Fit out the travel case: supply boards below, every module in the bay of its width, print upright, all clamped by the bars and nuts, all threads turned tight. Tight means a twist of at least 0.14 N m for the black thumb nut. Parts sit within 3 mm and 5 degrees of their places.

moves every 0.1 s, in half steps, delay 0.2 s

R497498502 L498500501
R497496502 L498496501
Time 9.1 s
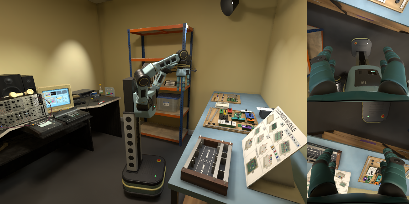C516 R546557522500600500518500598112t519434631i519566631m481566631r481434631e479537514 L573564612500600500482500402112t519566631i519434631m481434631r481566631e528535669

R498492501e503492501 L497492502e502492499
R499482503e503482501 L497482502e500484500
R499472503e502472499 L498474504e501472502
R498462504e500464500 L498464504e500464500
R497454502e500456500 L499454503e502456499
R497446502e501450502 L498444501e502450496
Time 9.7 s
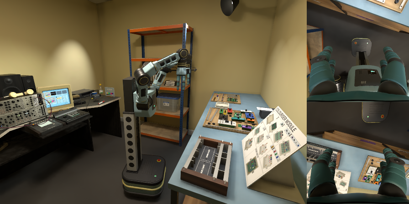C516 R546553522500600500518500598112t519434631i519566631m481566631r481434631e479534514 L573560612500600500482500402112t519566631i519434631m481434631r481566631e528531669

R497438502e505444504 L498436501e502448496
R498436501e506444505 L497436502e502446496
R499440503e505444504 L497442502e501448497
R499442503e504446502 L497444502e501448497
R497444502e503446501 L498446501e502448499
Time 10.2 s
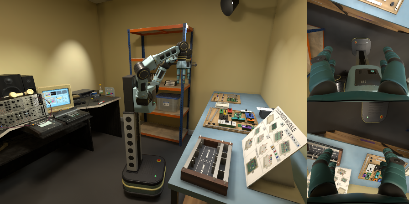C516 R546542522500600500518500598112t519434631i519566631m481566631r481434631e480522515 L573549612500600500482500402112t519566631i519434631m481434631r481566631e528520668

R497444502e502446499 L498444501e502448499
R497448502e499446498 L498448501e503446501
R497446502e500446500 L497446502e500446500
R497444502e501446502 L498446504e500446500
R498444501e503446501 L498446504e500448500
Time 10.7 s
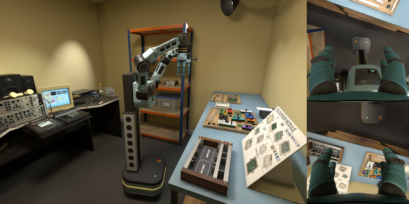C516 R546529522500600500518500598112t519434631i519566631m481566631r481434631e480511515 L573536612500600500482500402112t519566631i519434631m481434631r481566631e528508668

R499444503e503446501 L498444504e502448499
R499446503e503446501 L497446502e502448499
R498448504e502448499 L498448501e502448499
R497446502e500448500 L498446501e502448499
R497446502e500448500 L497446502e502448499
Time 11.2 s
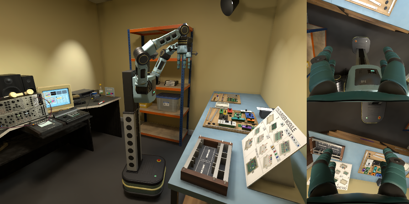C516 R546517522500600500518500598112t519434631i519566631m481566631r481434631e480499515 L573525612500600500482500402112t519566631i519434631m481434631r481566631e528497668

R497448502e500448500 L497448502e500448500
R497446502e503448501 L498446504e502448499
R497448502e502448499 L498448504e502448499
R498446501e503448501 L498446504e502448499
R499448503e502448499 L497450502e502448499
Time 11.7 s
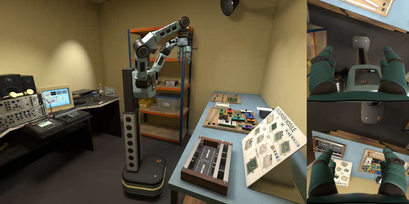C516 R546507522500600500518500598112t519434631i519566631m481566631r481434631e480488515 L573514612500600500482500402112t519566631i519434631m481434631r481566631e528486668

R498448504e503448501 L498448501e502448499
R498448504e500448500 L498448501e502448499
R497444502e501446502 L497446502e502448499
R497444502e503446501 L497444502e502448499
R497444502e503446501 L498444504e502448499
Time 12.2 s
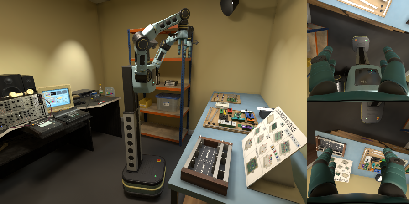C516 R546495522500600500518500598112t519434631i519566631m481566631r481434631e480477515 L573502612500600500482500402112t519566631i519434631m481434631r481566631e528474668

R497446502e503446501 L498446504e502448499
R497446502e503448501 L498448504e502448499
R498448504e503448501 L497450502e502448499
R498450504e502448499 L497450502e500448500
R498456504e499450496 L497454502e501448502
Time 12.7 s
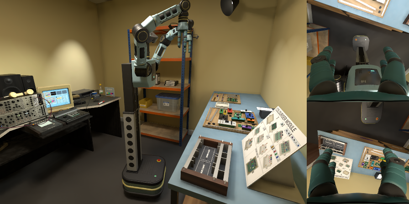C516 R546485522500600500518500598112t519434631i519566631m481566631r481434631e480466515 L573492612500600500482500402112t519566631i519434631m481434631r481566631e528463668

R497462502e497454495 L497462502e501452504
R497472502e498466497 L498472504e502464503
R498482501e502480499 L499482503e501480502
hold
hold
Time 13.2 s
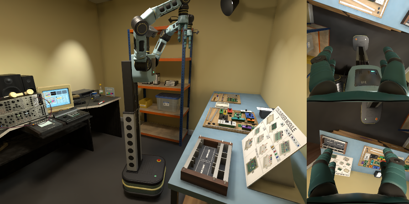C516 R546477522500600500518500598112t519434631i519566631m481566631r481434631e479457514 L573484612500600500482500402112t519566631i519434631m481434631r481566631e528454669

L497498502
hold
hold
hold
hold
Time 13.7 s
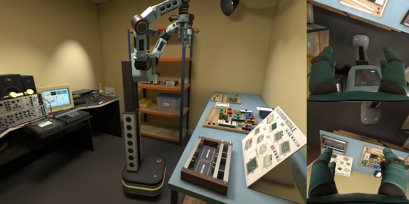C516 R547476522500600500518500598112t519434631i519566631m481566631r481434631e479457514 L573483612500600500482500402112t519566631i519434631m481434631r481566631e528454669

L498502501
R498498504 L498512494498502504500
L496526483497506509500
L491542472495508513500e533516495
L484556460494512519500e545526496
L478570450491514526500e557534495
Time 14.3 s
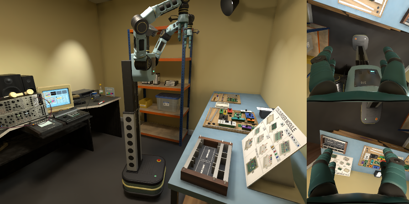C516 R546476522500600500518500598112t519434631i519566631m481566631r481434631e479457514 L573486610497600499481498402112t519566631i519434631m481434631r481566631e530455668

L466582441488516532500e565544492
L455592434484518537500e572554492
L441596431482518544500e578568493
L430602434481516550500e583582497
L426614449484512555500e586598502
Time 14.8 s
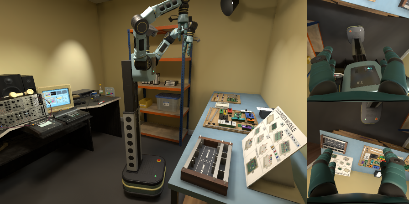C516 R547476522500600500518500598112t519434631i519566631m481566631r481434631e479457514 L565505596472596493470485406112t519566631i519434631m481434631r481566631e544464667

L427636475494506558500e584614510
L426664505505500560500e581634519
L417682531514496563500e572652528
L406680540522488567500e558662531
L406664540534472574500e540670533
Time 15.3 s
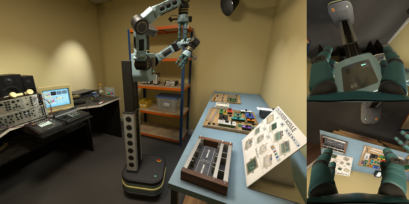C516 R546476522500600500518500598112t519434631i519566631m481566631r481434631e479457514 L551531590439579492475471408112t519566631i519434631m481434631r481566631e561489668

L416642533549454583500e520680532
L431622523567442595500e500682536
L454598510579436608500e479684536
L485570493585434624500e458676534
L521556485585436638500e439668535
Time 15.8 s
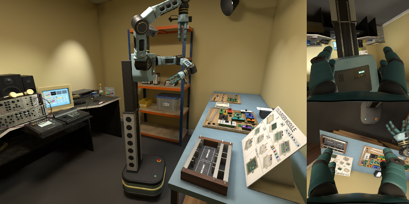C516 R546476522500600500518500598112t519434631i519566631m481566631r481434631e479457514 L533561597407534488513499401112t519566631i519434631m481434631r481566631e565526676

L550558492583440649500e421656537
L570578510578448655500e405644538
L577606534568454659500e393628542
L571634561558460659500e383610542
L557656587548464654500e376594542
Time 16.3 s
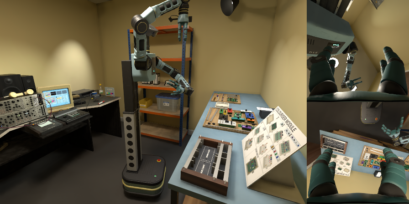C516 R546476522500600500518500598112t519434631i519566631m481566631r481434631e479457514 L543576595434454440502578438112t519566631i519434631m481434631r481566631e549558683

L538668612537466649500e373576541
L514674634529466641500e375558540
L488672649519466630500e379542539
L465662657514464616500e386530535
L450646660508464604500e392516533
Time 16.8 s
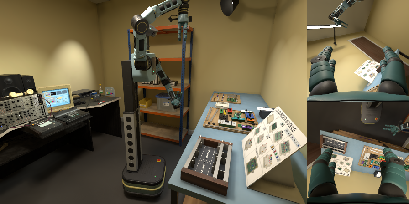C516 R546476522500600500518500598112t519434631i519566631m481566631r481434631e479457514 L553607615506443418438563452112t519566631i519434631m481434631r481566631e523574692

L436624658506464590500e402508531
L430604650504466577500
L430582635504470565500
L436564619502474552500
L445546596501478540500
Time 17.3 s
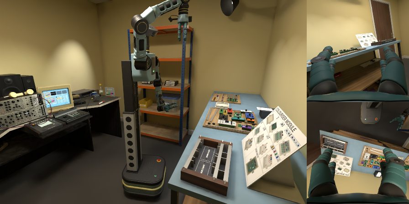C516 R546476522500600500518500598112t519434631i519566631m481566631r481434631e479457514 L542636648557472423423514438112t519566631i519434631m481434631r481566631e503576698

L456530574502482528500
L471518546502488518500
L485508525
hold
hold
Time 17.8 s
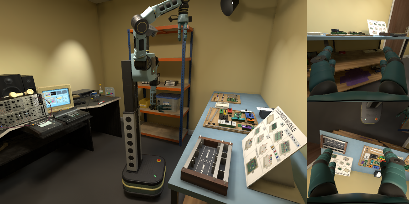C516 R546476522500600500518500598112t519434631i519566631m481566631r481434631e479457514 L532645666572490431431496428112t519566631i519434631m481434631r481566631e496575701

hold
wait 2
R497496499 L499498498
R497488499e500488500 L499488498e498490497
R497478499e500478500 L500478500e498480497
R497474499e499474498 L498474501e499476496
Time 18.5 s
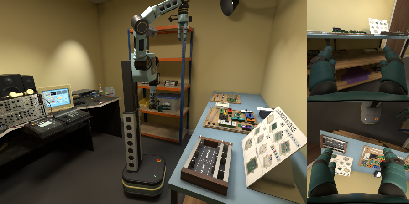C516 R546476522500600500518500598112t519434631i519566631m481566631r481434631e479456514 L532645666573490432431496427112t519566631i519434631m481434631r481566631e496574701

hold
hold
hold
hold
R501502502502498499500
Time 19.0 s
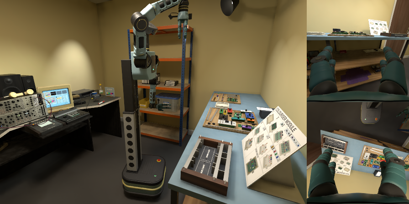C516 R546472522500600500518500598112t519434631i519566631m481566631r481434631e479453514 L532642666573490432431496427112t519566631i519434631m481434631r481566631e496571701

R510510500507492495500
R526524499516482489500
R547542497527470479500e503526462
R567560498539458468500e503540447
R584574503549450454500e500556432
R599580510557446439500e499574418
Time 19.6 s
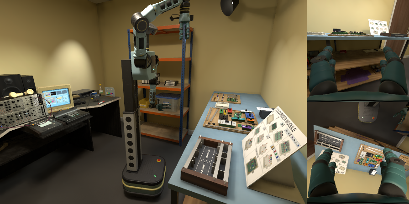C516 R552477523507599511506489599112t519434631i519566631m481566631r481434631e480457509 L532642666572490432431496427112t519566631i519434631m481434631r481566631e496571701

R610578512563450423500e497594410
R613572510566458409500e493614408
R614564500564474395500e486632413
R610556483558496390500e477648421
R601554460551522390500e468662432
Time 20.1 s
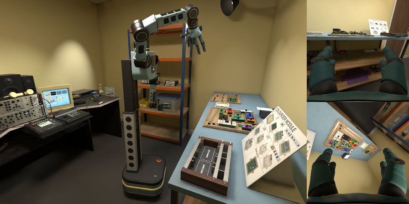C516 R575493526538573557457459580112t519434631i519566631m481566631r481434631e480476491 L532642666573491432431496427112t519566631i519434631m481434631r481566631e496571701

R586558434541546397500e462672448
R566574406529570412500
R543596386520586433500e448672487
R518620378511594459500e444664507
R495640382503596483500e445650523
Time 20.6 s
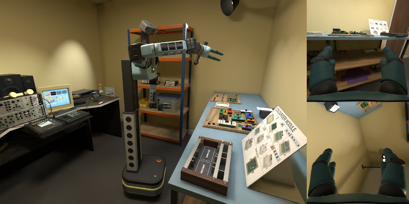C516 R596505514583508555449474582112t519434631i519566631m481566631r481434631e473510481 L532642666573491432431496427112t519566631i519434631m481434631r481566631e496571701

R473652397498590504500e446632535
R456658418496580522500e449610540
R446648440497566531500e456592542
R446628460497550534500e461572539
R451602475497536531500e472554534
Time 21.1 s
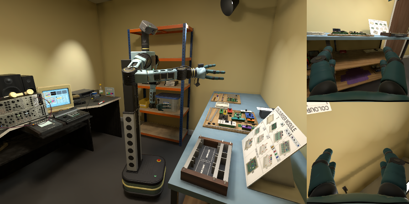C516 R592537488599504490510477597112t519434631i519566631m481566631r481434631e462537488 L532642666573491432431496427112t519566631i519434631m481434631r481566631e496571701

R465570488499524523500e483536524
R479540495e490520514
Re496508505
R497506499499502503500
hold
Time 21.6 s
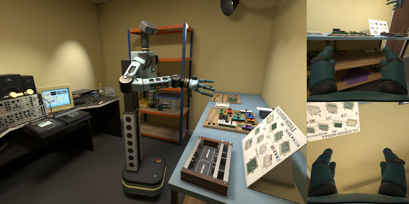C516 R586552485595518473530480593112t519434631i519566631m481566631r481434631e457545493 L532642666572490432431496427112t519566631i519434631m481434631r481566631e496571701

R498500501
hold
hold
R498498501
hold
R497496502
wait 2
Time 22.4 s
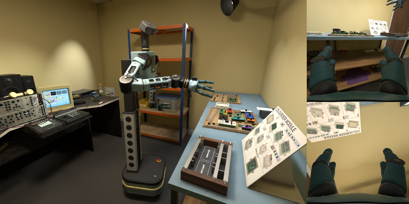C516 R585552485594519473531481593112t519434631i519566631m481566631r481434631e457544492 L532642666572490432431496427112t519566631i519434631m481434631r481566631e496571701

hold
hold
R493506490501504502500
R471530454506518513500e485514513
R421576396514542531500e464528532
R349634347528566558500e438540555
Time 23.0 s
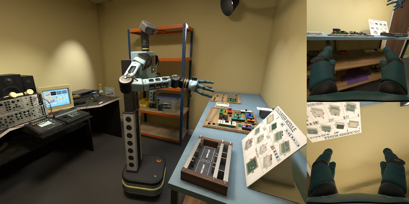C516 R584553482593520470534481592112t519434631i519566631m481566631r481434631e457545493 L532642666572490432431496427112t519566631i519434631m481434631r481566631e496571701

R260688335543578587500e416540575
R182714372560574605500e401534592
R143702439574560607500e398520602
R160654503578542592500e409506597
R231596539569526569500e433496575
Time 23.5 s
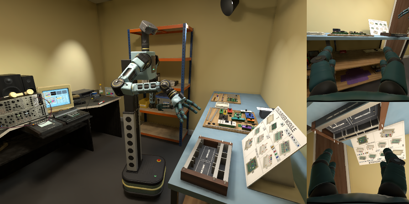C516 R534591454544576452580491559112t519434631i519566631m481566631r481434631e439552509 L532642666572490432431496427112t519566631i519434631m481434631r481566631e496571701

R330548539548514542500
R418520525
hold
hold
hold
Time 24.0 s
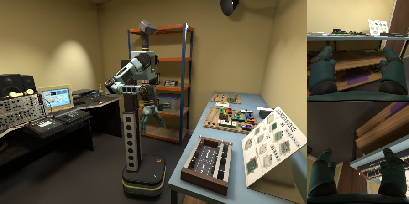C516 R497604460514596477587499549112t519434631i519566631m481566631r481434631e429551520 L532642666572490432431496427112t519566631i519434631m481434631r481566631e496571701

hold
hold
B500500506
B500499520
B500499536
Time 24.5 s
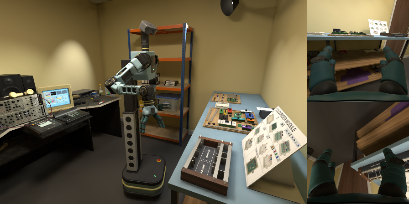C516 R497604460513597477587500549112t519434631i519566631m481566631r481434631e430551519 L532642667573490432432496427112t519566631i519434631m481434631r481566631e495571701

B500499550
B499499561
B499498569
B500498572
B500498571
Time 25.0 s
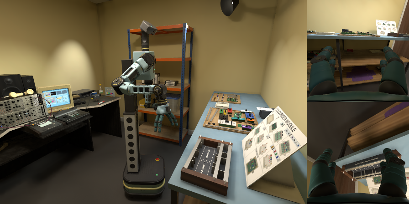C516 R528604469517597481575500566112t519434631i519566631m481566631r481434631e447551513 L518642678586490449449496414112t519566631i519434631m481434631r481566631e478571704

B499498565
B499499556
B500499543
B500499527
B500499512
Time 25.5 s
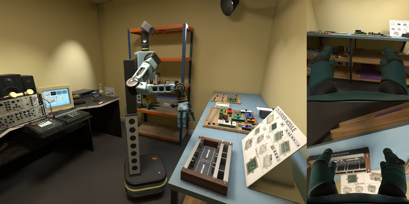C516 R556604483521597484560500580112t519434631i519566631m481566631r481434631e469551509 L503642685594490468467496406112t519566631i519434631m481434631r481566631e457571702

B501499511
B502498523
B502496540
R502500502 B503494553
B504492563
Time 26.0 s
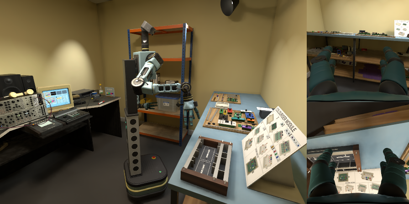C516 R565604489522597486554500584112t519434631i519566631m481566631r481434631e478551509 L498642687596490475474496403112t519566631i519434631m481434631r481566631e450571700

B505492570
L502500500 B504492572
B504492569
B504492563
B504494553
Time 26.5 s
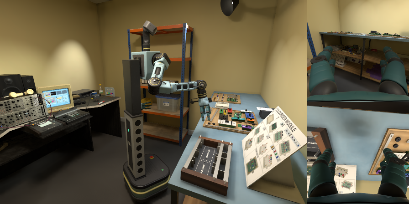C516 R596604513525597492532500595112t519434631i519566631m481566631r481434631e506551510 L482642688600490499499496400112t519566631i519434631m481434631r481566631e432571689

B502496539
B501497523
B501498511
B501497513
B501494526
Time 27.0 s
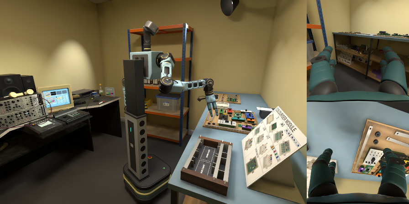C516 R609604528525597495520500598112t519434631i519566631m481566631r481434631e520551514 L474642687599490512511496401112t519566631i519434631m481434631r481566631e424571682

B501489542
B502485556
B503483565
B504482571
B503482572
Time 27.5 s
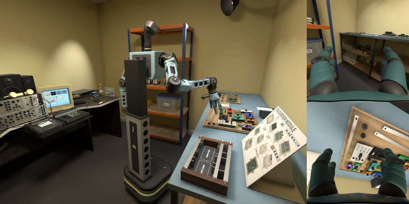C516 R624604546526597499503500600112t519434631i519566631m481566631r481434631e539551519 L465642682596490527527496404112t519566631i519434631m481434631r481566631e417571669

B503482568
B503484561
B502487550
B501491536
B501495520
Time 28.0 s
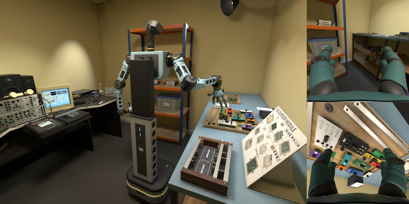C516 R642604579525597506479500598112t519434631i519566631m481566631r481434631e564551530 L454642671586491550550496413112t519566631i519434631m481434631r481566631e410571648

B500495507
B499485500
B498471499
B497459500
B497455500
